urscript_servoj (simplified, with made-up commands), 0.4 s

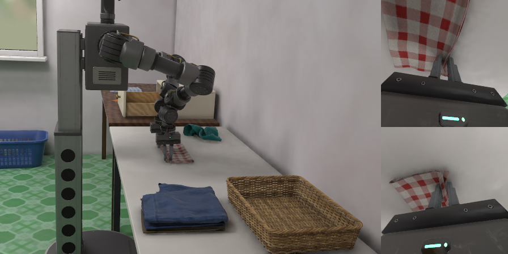R joints 75 4 -126 110 -60 -29 104, 336 -81 14, 4 0 -100, -100 0 -4, 15. L joints 73 12 -123 113 -62 -32 -81, 336 122 14, 4 0 -100, -100 0 -4, 16. Torso joints 803. Base. Camera -26 -2016 666, 22 94 -24, 97 -22 6
right: servoj([1.3083, 0.0662, -2.1988, 1.9171, -1.0451, -0.4981, 1.8142])
right: rq_move(219)
left: servoj([1.2726, 0.2107, -2.1541, 1.9798, -1.0771, -0.5573, -1.4136])
left: rq_move(219)
set_torso([0.803])
set_base([0.000, 0.000, 0.0000])

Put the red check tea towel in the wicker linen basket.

right: servoj([1.3106, 0.0742, -2.1968, 1.9041, -1.0369, -0.4897, 1.7917])
right: rq_move(235)
left: servoj([1.2757, 0.2112, -2.1510, 1.9622, -1.0743, -0.5451, -1.4307])
left: rq_move(234)
